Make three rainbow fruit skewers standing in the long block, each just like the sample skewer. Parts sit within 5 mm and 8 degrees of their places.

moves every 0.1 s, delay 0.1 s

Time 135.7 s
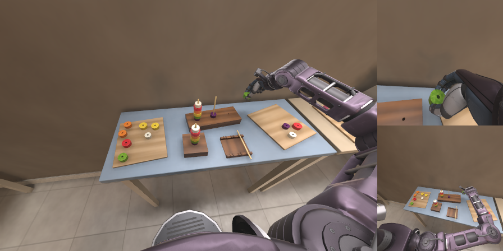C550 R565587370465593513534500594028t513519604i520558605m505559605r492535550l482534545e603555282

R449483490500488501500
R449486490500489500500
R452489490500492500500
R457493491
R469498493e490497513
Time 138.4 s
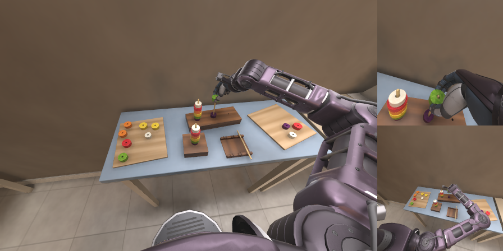C550 R530587363465594507514498599028t513519604i520558605m505559605r492535550l482534545e594556294

R501542499
R500533498
R500520498
R499509499
hold
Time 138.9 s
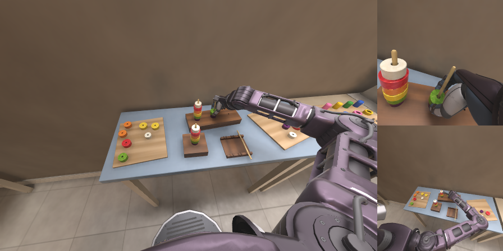C550 R531606363465594507514498599028t513519604i520558605m505559605r492535550l482534545e595563293

R499500499
hold
hold
Rt500503500i499498500m500498500
Rt501500500i500499500m500499500
Rt500498500i500502500m500502500
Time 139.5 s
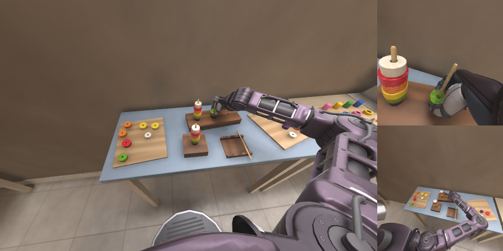C550 R531607363465594507514498599028t513518604i520558605m505559605r492535550l482534545e595564293

Rt500496500i500504500m500505500
Ri500504500
Ri500504500r500500501l500500501
Rr500500502l500499502
Rr500500503l500499503
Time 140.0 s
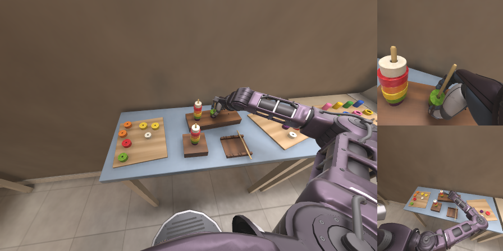C550 R531607363465594507514498599037t513514605i520563605m505564606r492535550l482534545e595564293

R501496499l501499502
R503489499l501499502
R507477498t500499500i500502500m500501500r500500502l500499502
R512464497500499500500e509482492
R516455496500496500500l500500501
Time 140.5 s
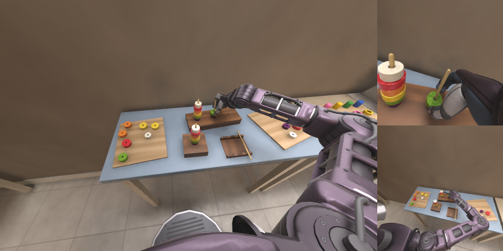C550 R532602363465594507514498599038t513514605i520564605m505565606r492535553l482533549e596562292

R517451496500492500500r500499501
R511453496499489500500
R499457496499487500500
R482469496500486500500
R463485496500485500500
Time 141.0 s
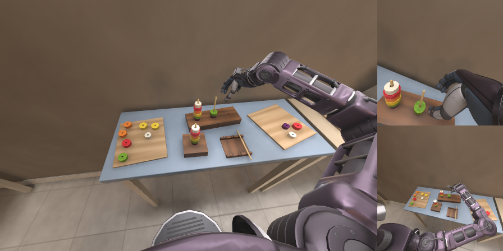C550 R538579361465593501499499600040t513513605i520566605m505565606r492534555l482533550e599553288

R451497496499484500500
R447503497499484500500
R446505497500484500500e474501526
R446506496500483501500e472500525
R447509496500483501500
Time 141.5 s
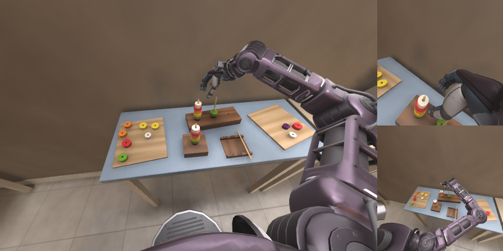C550 R515576359466594490470500595040t513513605i520566605m505565606r492534555l482533550e588553301

R448514495500483501500
R452521495500484500500
R456527494499484500500
R458532494499484501500
R460535494500484501500
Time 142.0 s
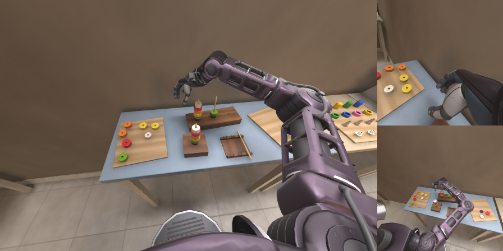C550 R489585357471593479442500582040t513513605i520566605m505565606r492534555l482533550e571557312

R461536493500485500500
R461537493500486500500e467519507
R463535493500490501500e469517505
R466532494501494500500
R474525495501497500500
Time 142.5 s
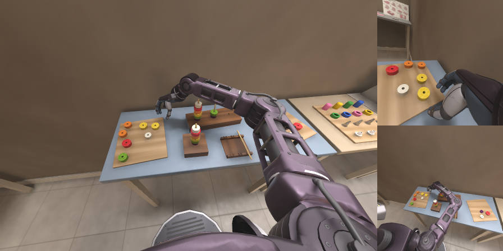C550 R468604354476593470423501564040t513513605i520566605m505565606r492534555l482533550e554568317

R482517496
R490508497
R496503498
hold
hold
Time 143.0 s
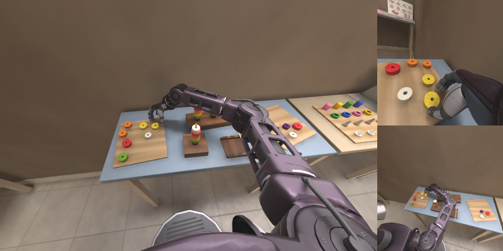C550 R460613352477593470421500562040t513513605i520566605m505565606r492534555l482533550e546572317

hold
R498505497
R497510496
R497511495
R497509495
R498506496
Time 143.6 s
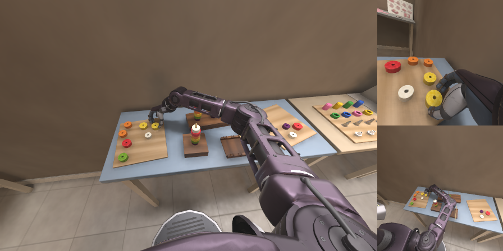C550 R459616352477593471421500562040t513513605i520566605m505565606r492534555l482533550e546574317

hold
hold
Rt500505500i500495500m500494500
hold
Rt500505500i500495500m500494500
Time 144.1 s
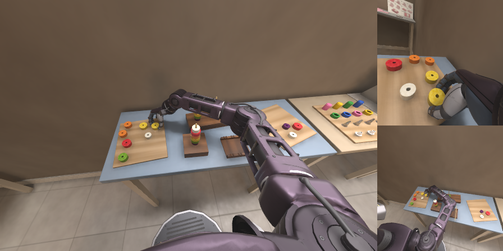C550 R459618351477593471421500562035t513515605i520563605m505562606r492534555l482533550e546575316

Rt499500500i500495500m500499499
Ri500497500
Rt500506499i499499500m500496499
Rt501508498r500500498l500500498
Rt501507499
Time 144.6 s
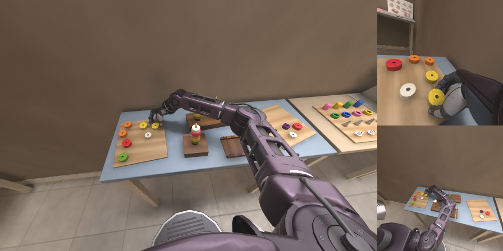C550 R459618351477593471421500562032t512516605i520560606m505560605r492534555l482533550e546575316

Ri500498499r500500497
Rt500505500l500501498
hold
R499498499
R500492499r499501499
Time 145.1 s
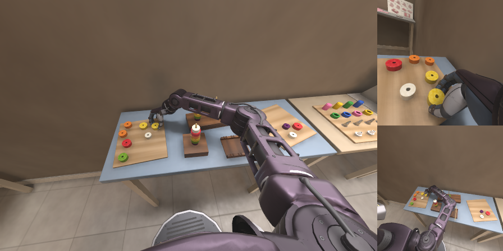C550 R459618351477593471421500562031t513516605i520561605m505560606r492534552l482534547e546575316

R501483499
R502469500500502500500t500506499m500496499
R503456499500504500500e508474505
R504449499500508500500l501500499
R506447499500512500500r500501499
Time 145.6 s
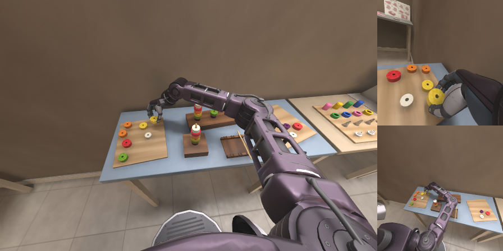C550 R461603351476593472424500565031t513517605i520561605m505560606r491534551l482534546e548568318

R508448500500515500500t500507499i500497500
R514449501500516500500
R526460503500516500500r500500499
R539473505500516500500
R547486507499517500500e538491488
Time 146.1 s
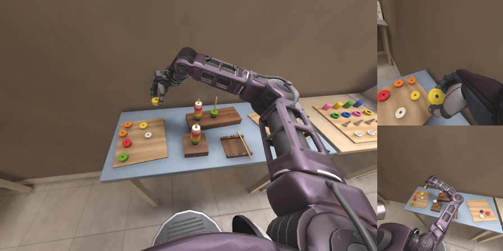C550 R470578353468593480445499584031t513517605i520560605m505560606r491535550l482534545e556554318

R551496507499517499500e539494485
R551500507500516499500e538496483
R550500507500516500500
R552500508500516500500
R552501508500516499500
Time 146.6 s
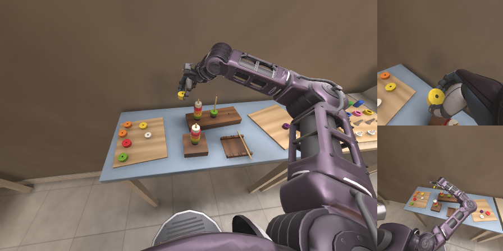C550 R497576357463592490473500596031t513517605i520560605m505559606r492535550l482534545e576551309

R552500508500515499500
R550501507500512500500
R546503507500508500500
R540504506500505499500
R528503504
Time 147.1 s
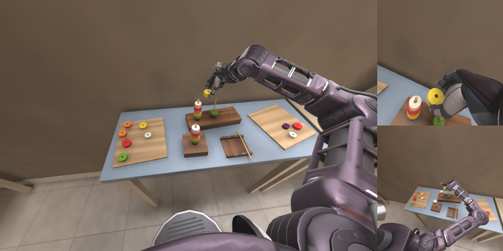C550 R524578362462593498495500600030t512517605i520560605m505559605r492535550l482534545e591553298

R517502502
R507502501
R501501500
hold
R499499499
hold
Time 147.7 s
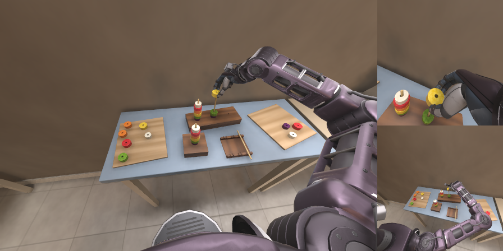C550 R530579363463593498496500600030t512517605i520560605m505559605r492535550l482534545e595553294

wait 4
Rt502506499
hold
hold
R500501499501500497500
R501502499502500494500
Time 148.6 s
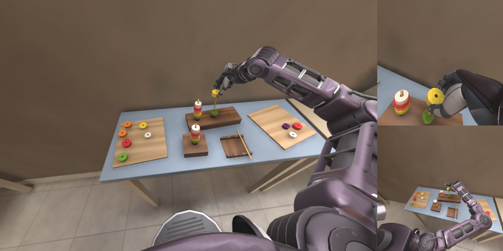C550 R530579363463593498496500600030t514517605i520560605m505559605r492535550l482534545e595553294

Re500496501
R499501499t499506499m500496498
R499501499
R499502498
R499503499
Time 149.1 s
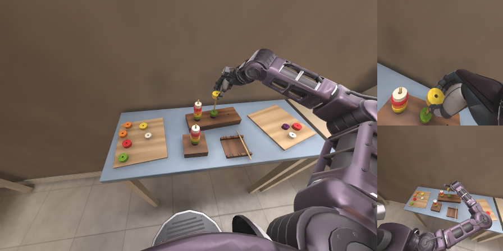C550 R531581363468595500496499600030t513517605i520560605m505558605r492535550l482534545e595553294

R499506499
R500514499
R500522499
R501531500
R501537499
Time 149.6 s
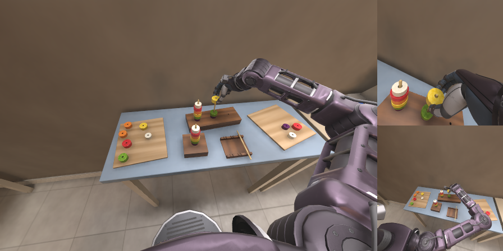C550 R531588363468595500496499600030t513517605i520560605m505558605r492535550l482534545e595555293

R501535499
R500527499
R500517499
R499508499
hold
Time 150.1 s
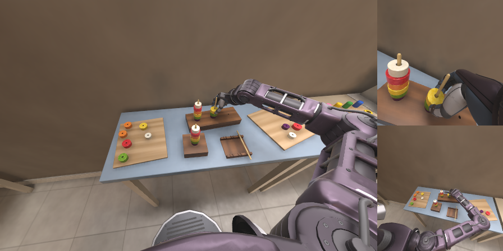C550 R532603363468595500496499600030t513517605i520560605m505558605r492535550l482534545e596561292

hold
R499499500
hold
Rt500504499m500498499
Rt500502500i500499500m500499500
Rt500499500i500501500m500501500
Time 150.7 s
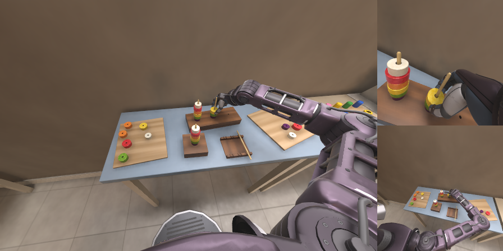C550 R532603363468595500496499600030t513517605i520560605m505558605r492535550l482534545e596561292

Rt500497500i500504500m500503500
Rt500495500i500505500m500505500
Rt500496500i500504500
Rt500499500m500504500r500500502l500500501
Rr500500503l500499502
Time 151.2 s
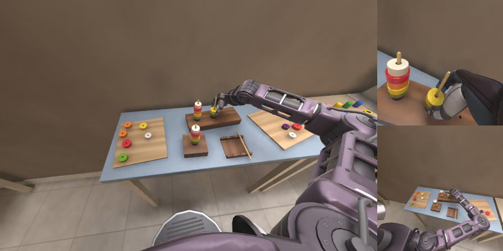C550 R532603363468595500496499600040t513512605i521565606m505563605r492535550l482534545e596561292

R500498499
R502492499i499500500l500499502
R505483499t500502500i499499500r500499503l500500503
R509469499t500501500m500499500r500500502l500500501
R511457499i500499500l500500501
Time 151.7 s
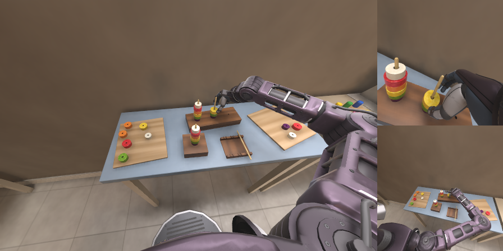C550 R534598363468595500496499600039t513513605i520565605m505565605r492534554l482533549e596560291

R504454498r500500501e502482500
R490458497499499500500
R470472497499498500500l501500501
R454486496500498501500
R446496495500498501500
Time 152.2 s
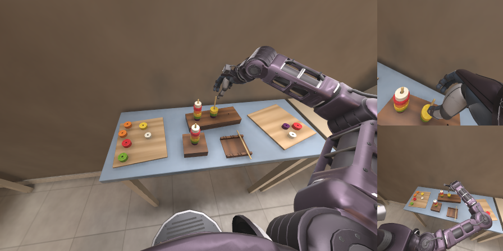C550 R528579362467595499494499600038t513514605i520565605m505564605r492534555l482532550e594552294

R444499494500497501500
R443500494500497501500e468496525
R444500495500497501500
R445499495
R444500494500498501500
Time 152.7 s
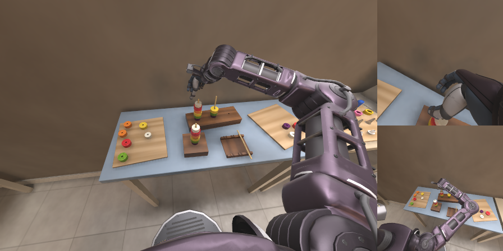C550 R499578360466594497489500599038t513514605i520565605m505564605r492534556l482532550e579550308

R444505494500497501500
R446511494500497501500
R449518494500498501500
R451524494500498501500e461509510
R452527495500497501500
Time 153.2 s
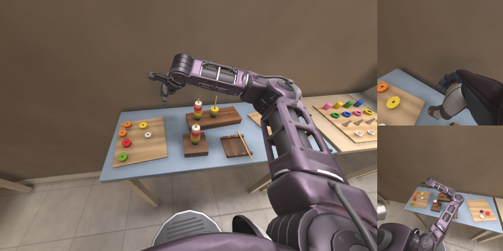C550 R471583358465593495485500599038t513514605i520565605m505564605r492534556l482532550e557553318

R454528495500497501500
R454530494500498501500
R454530494500498501500
R453529494501498501500
R454529494501498501500e458516493
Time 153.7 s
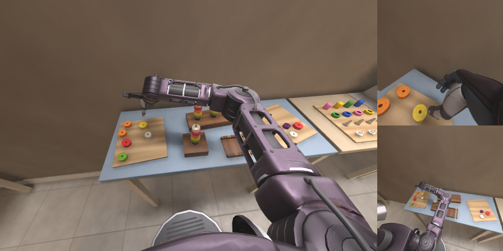C550 R446599356464593492481501598038t513514605i520565605m505564605r492534556l482532550e536560320

R458527495e459512491
R463524495e461510490
R473518496
R483511498
R493504499
